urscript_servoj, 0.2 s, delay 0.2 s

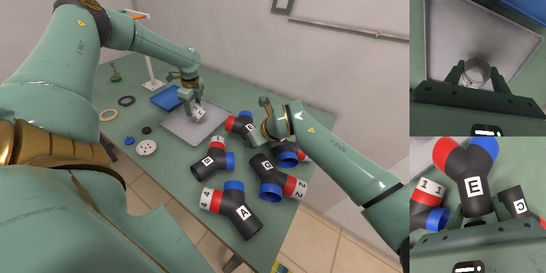R joints 83 -16 -84 56 -138 72 -20, 542 221 76, 28 41 -87, 94 -31 15, 61. L joints -47 121 24 82 130 -62 -53, 509 509 67, 8 2 -100, 97 23 8, 60. Torso joints 273. Camera 148 59 508, 47 50 -73, 73 -69 0
servoj([1.4506, -0.2788, -1.4619, 0.9745, -2.4103, 1.2516, -0.3552]) # right
rq_move(113) # right
servoj([-0.8281, 2.1111, 0.4179, 1.4256, 2.2675, -1.0820, -0.9275]) # left
rq_move(117) # left
set_torso([0.273])

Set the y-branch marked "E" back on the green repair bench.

servoj([1.3682, -0.3025, -1.4854, 0.8889, -2.4206, 1.1576, -0.3661]) # right
rq_move(136) # right
servoj([-0.9459, 2.1322, 0.4465, 1.3814, 2.2565, -0.9949, -0.9605]) # left
rq_move(142) # left
